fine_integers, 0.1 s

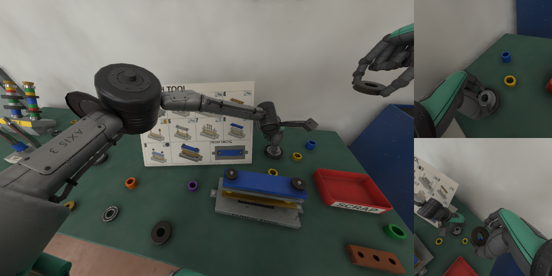R 538 -258 316, -7 20 -98, 94 35 0, 33, tips 16 12 124, 16 75 125, 7 45 63, -10 43 56, -22 42 51. L 590 -146 38, -7 -20 -98, -95 32 1, 23, tips 15 -20 124, 15 -73 125, 6 -43 74, -10 -40 66, -21 -39 60. Base. Head 13 33. Camera 159 20 446, 71 19 -67, 23 -97 -4
53787,-25838,31629,-16904,-24303,-1808,3292,1551,1191,12450,1562,7489,12510,662,4476,6307,-1030,4304,5580,-2203,4190,5109,58999,-14631,3778,17323,-24015,1756,2331,1501,-1999,12434,1535,-7313,12526,629,-4346,7410,-992,-4002,6599,-2137,-3881,5965,0,0,0,2309,5784

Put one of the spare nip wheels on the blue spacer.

53738,-25826,31719,-16908,-24306,-1813,1746,1703,3076,12237,1733,5729,12143,663,4483,6308,-1059,4242,5600,-2165,4191,5124,59010,-14551,3476,17338,-24023,1777,1839,1491,-2218,12432,1537,-6851,12527,628,-4343,7345,-995,-4004,6605,-2106,-3884,5973,-6,16,0,2309,5783
